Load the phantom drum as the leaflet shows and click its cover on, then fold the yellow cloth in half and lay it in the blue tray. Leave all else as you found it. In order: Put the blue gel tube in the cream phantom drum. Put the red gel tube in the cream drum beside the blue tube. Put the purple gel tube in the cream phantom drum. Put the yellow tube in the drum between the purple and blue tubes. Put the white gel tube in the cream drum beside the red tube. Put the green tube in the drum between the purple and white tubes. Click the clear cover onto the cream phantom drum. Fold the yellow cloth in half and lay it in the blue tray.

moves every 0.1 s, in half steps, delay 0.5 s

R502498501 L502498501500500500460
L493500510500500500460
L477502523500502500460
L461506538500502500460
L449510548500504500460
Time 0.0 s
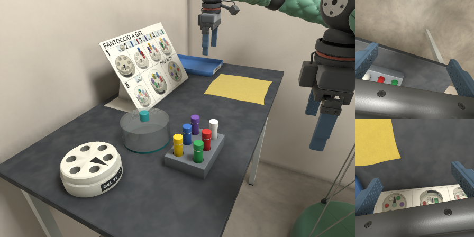C532 R529565471500600500463500407110e617528560 L562565340500600500463500407110e611557235

L440510554501504502500
L434512560501504502500e458358564
R504496499 L422516570501504502500e440366581
L419518573501504502500e428386593
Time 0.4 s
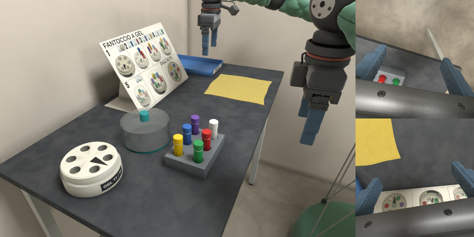C532 R529565471500600500463500407110e617528560 L558566343500600500462500407076e611549235

L417516575502506501500e424406598
L417516575502506501500e422428599
L419516573501504502500e420448599
L421516572501504502500
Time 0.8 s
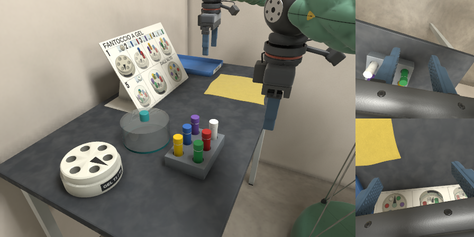C532 R529565471500600500463500407110e617528560 L542570357500600499459499409047e604510248

L423516572502506501500
L436512560
L454508544501502502500
L475502524501502502500
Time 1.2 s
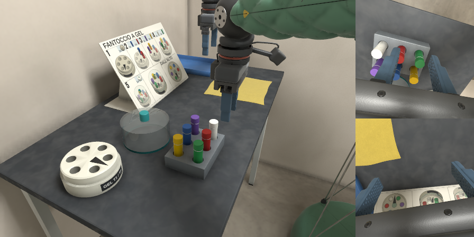C532 R529565471501600500463500407110e617528560 L526574371500600499456500410047e593496262

hold
hold
hold
hold
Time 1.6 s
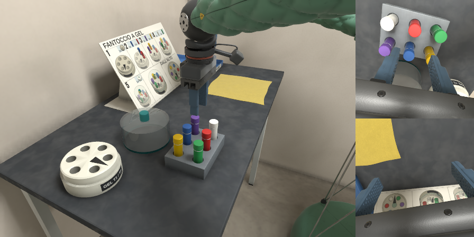C532 R529565471501600500463500407110e617528560 L509578385500600499453500411047e578488283

hold
L503494503
L505492503
hold
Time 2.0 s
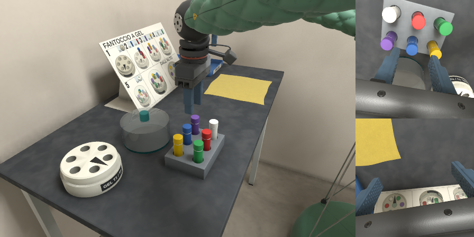C532 R529564471500600500463500407110e617527560 L508578386500600500453500412047e577488284

hold
hold
hold
L499512502
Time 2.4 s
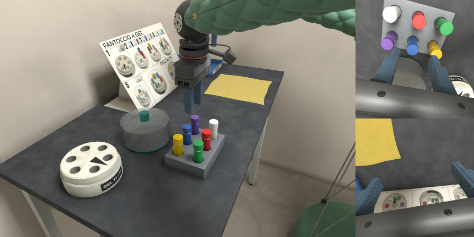C532 R529565472500600500463500407110e617528560 L508578386500600500453500412047e577488285

L493528506
L486548510
L482558511
L486562508
L493556506
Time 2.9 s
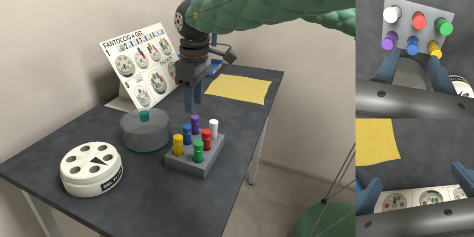C532 R529565471500600500463500407110e617528560 L508578386500600500453500412047e577488285

L501546502
L504534501500500500476
L502518501
hold
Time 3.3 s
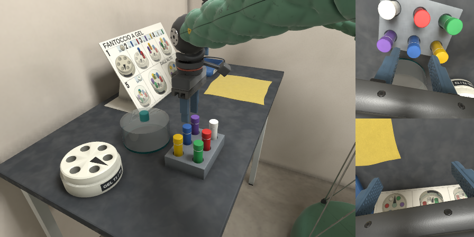C532 R529565471500600500463500407110e617528560 L505588388500600500453500412047e573490288

L502500501
hold
L502500501501500502496
hold
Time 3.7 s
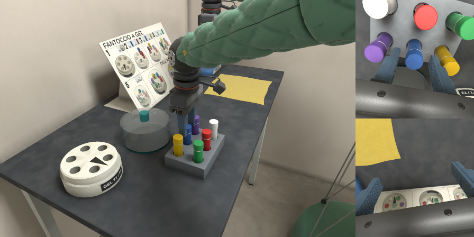C532 R529564471500600500463500407110e617528560 L504599389500600500453500412032e569494291

hold
hold
L502478499
L502454499
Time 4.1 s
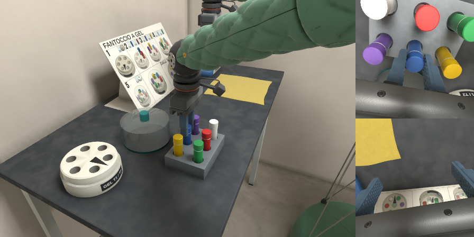C532 R529565471500600500463500407110e617528560 L504599389500600500453500412026e569494291

L504422501
L504400501500500500500
L500392500e511480503
L489400499e505484509
L455422494
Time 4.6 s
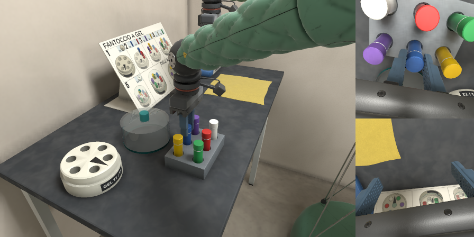C532 R529565471501600500463500407110e617528560 L504598389500600500453500412026e569493291

L422454489
L404480485
L398492485
L398496485
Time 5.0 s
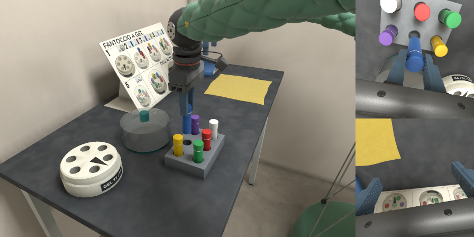C532 R529564471500600500463500407110e617528560 L504577388500600500453500412026e575487288

L398494483
L400496483
L398496483
L400498484
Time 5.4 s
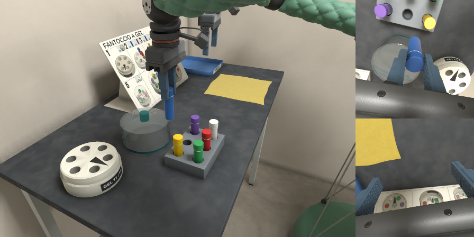C532 R529565471501600500463500407110e617528560 L489569386501600500453500412026e572487293

L400500484
L400506485
L406510485
L430516488
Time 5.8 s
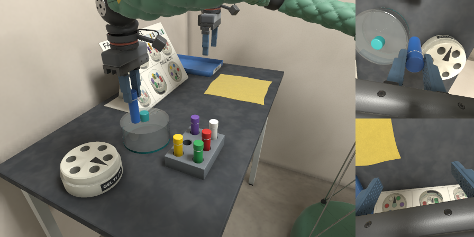C532 R529564471500600500463500407110e617527560 L464569382501600500453500412026e562492305

L457518494
L482510497
L498500499
hold
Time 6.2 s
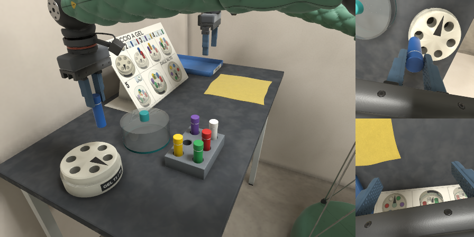C532 R529565471500600500463500407110e617527560 L442570379501600500453501412026e552500319

hold
L504512501
L504530499
L503544497
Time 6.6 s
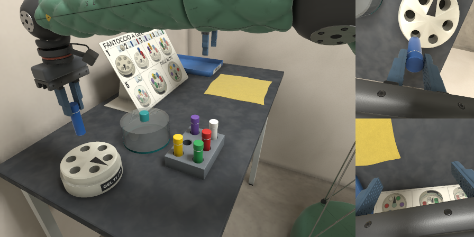C532 R529565471500600500463500407110e617527560 L433573377500600500453500412026e549503323

L503548497
L504542499
L504534501
L504538501
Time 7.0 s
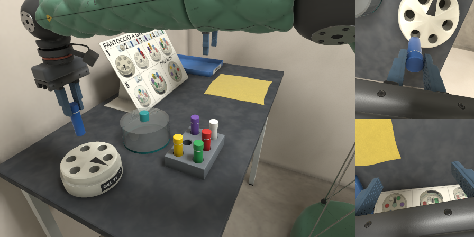C532 R529565471500600500463500407110e617527560 L433575377500600500453500412026e548505322

L504546501
L504544501
L502536501500500500513
L502520501
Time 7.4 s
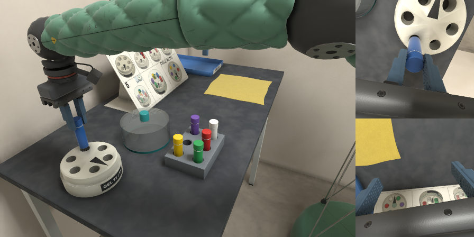C532 R529565471500600500463500407110e617527560 L433586377500600500453500412026e547509321

L504504501
hold
hold
hold
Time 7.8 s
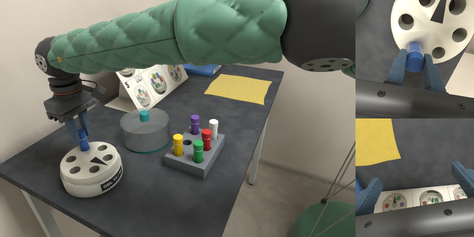C532 R529565471500600500463500407110e617527560 L433596377500600500453500412026e546513321

hold
hold
hold
hold
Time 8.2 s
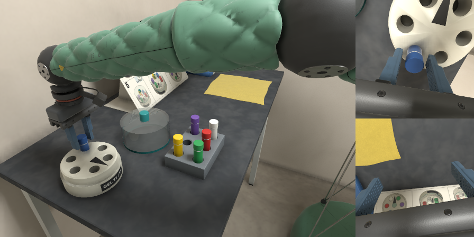C532 R529565471500600500463500407110e617527560 L433598377500600500453500412039e546513321

hold
hold
L504494499
hold
L504494501
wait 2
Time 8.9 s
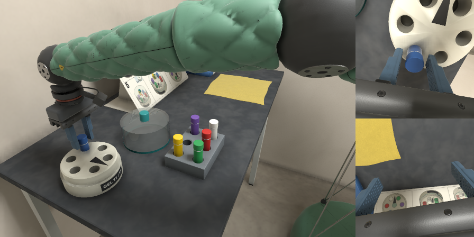C532 R529565471500600500463500407110e617527560 L433598376500600500453500412039e546513321

L502476501
L506454500500500500508
L521432502
L540426503
L568444504
L593476505
L605492506
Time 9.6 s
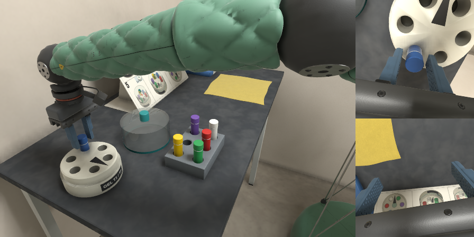C532 R529565471501600500463500407110e617527560 L433595377500600500453500412039e546511321

L604496506
L604498508
L605498510
L604496508
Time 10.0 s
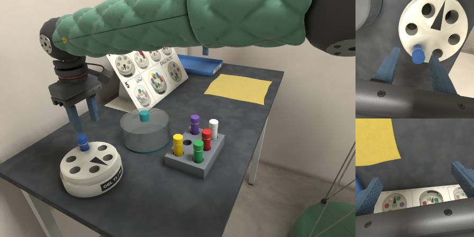C532 R529564471500600500463500407110e617527560 L441584377500600500453500412047e551504315

L608496507
L608496507
L605498506
L604498508
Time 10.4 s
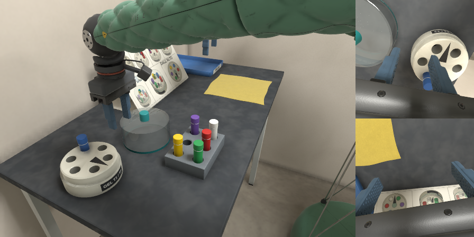C532 R529565471500600500463500407110e617528560 L465583379499600500453500412047e563496298

L604500508
L604504508
L598510508
L574516506
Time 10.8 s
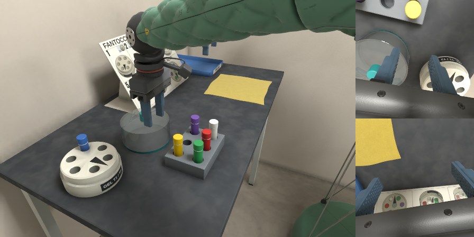C532 R529564471500600500463500407110e617528560 L488583380499600500453500412047e572493287

L547520503
L523514502
hold
hold
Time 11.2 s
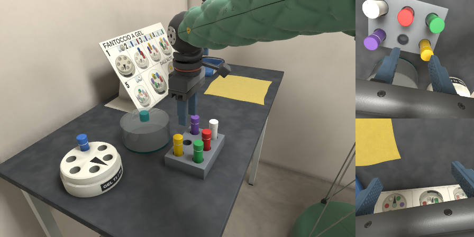C532 R529565471500600500463500407110e617528560 L507584381500600500453500412047e577492281

hold
L502508501
L500522500
L500536500
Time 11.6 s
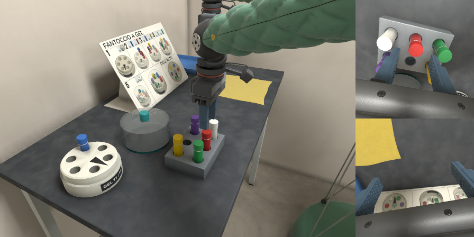C532 R529565471500600500463500407110e617528560 L518588382500600500453500412047e579492278

L500540500
L500538500
L502530499500500500476
L502516499
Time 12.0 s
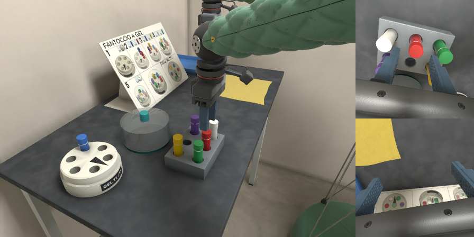C532 R529564471500600500463500407110e617528560 L518590382500600500453500412047e579492278

hold
hold
L504498501
hold
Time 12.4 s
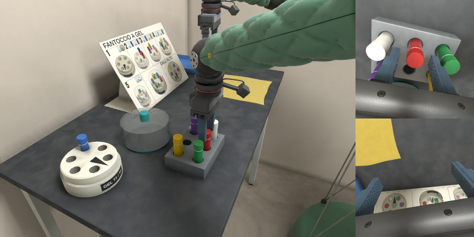C532 R529565471501600500463500407110e617528560 L517598382500600500453500412047e576495280

L502496501500500500496
hold
hold
hold
L504476499
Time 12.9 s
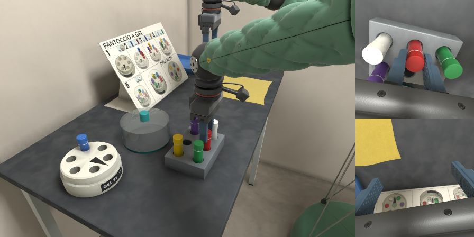C532 R529564471500600500463500407110e617528560 L517600382500600500453500412026e576495280

L504452499
L502424501
L502404501
L499390502
L488398501e507478510
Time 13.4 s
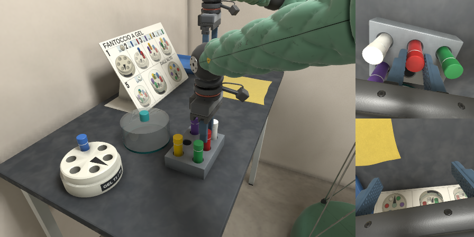C532 R529565471500600500463500407110e617528560 L517600382500600500453500412026e576496280

L454426498e488488524
L420454496e470496540
L401480495e454502552
L396492494
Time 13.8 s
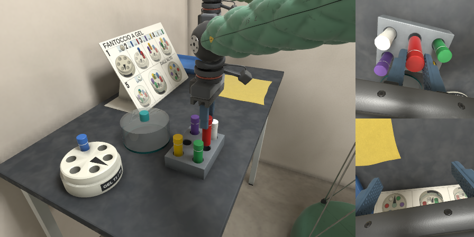C532 R529565471500600500463500407110e617528560 L517585382500600500453500412026e580491278

L399496495
L399496495
L398496493
L396496494
